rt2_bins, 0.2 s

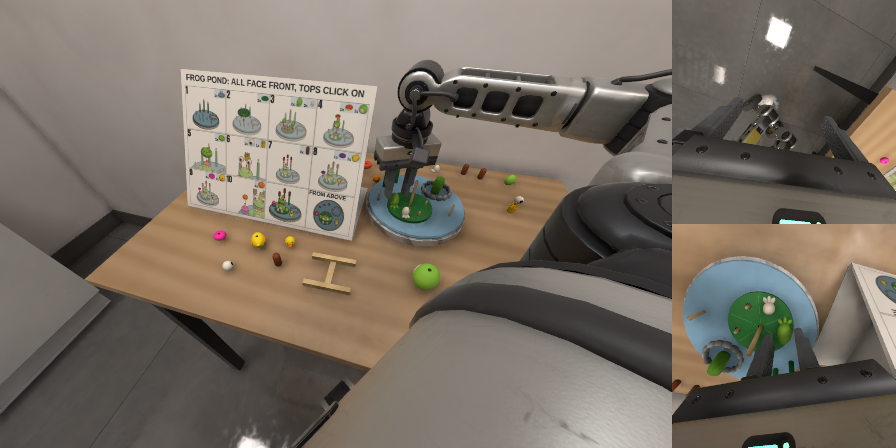R 336 -419 75, 0 -1 -100, 49 87 0, 29. L 380 310 133, 0 0 -100, 70 -71 0, 110. Base. Head -40 47. Camera 102 -51 405, 53 -44 -73, -64 -77 0

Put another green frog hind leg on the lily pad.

0 127 125 157 128 128 125 189 128 128 128 128 128 128 0 128 128 128 128 128
